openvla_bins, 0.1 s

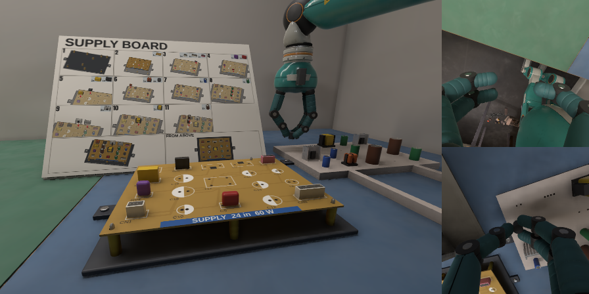R 164 -39 471, 0 96 26, 100 2 -6, 4, tips 0 -10 146, 12 11 147, -12 10 147. L -355 -56 3, -1 97 26, 89 -11 44, 43, tips 0 31 130, 12 -29 130, -12 -29 131. Base. Head -11 15. Camera 149, 0 -97 -26

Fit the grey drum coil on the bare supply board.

124 132 109 128 128 128 0 128 128 128 128 128 128 128 128 128 128 128 128 128 128 128 87 128 128 128 128 128 128 128 128 128 128 128 128 128 128
